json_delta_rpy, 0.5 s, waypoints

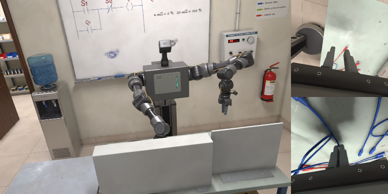R 586 -93 31, -38 27 -88, -58 -82 0, 3. L 400 360 211, 0 0 -100, 100 0 0, 24. Base. Camera 1724 -261 960, -92 4 -39, 8 99 -9

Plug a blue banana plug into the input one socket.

{"right": {"position": {"x": -138.4, "y": 24.4, "z": 19.6}, "rotation": {"roll": 0.0, "pitch": 0.2, "yaw": -0.1}}, "left": {"position": {"x": -0.2, "y": 0.0, "z": 0.1}}}
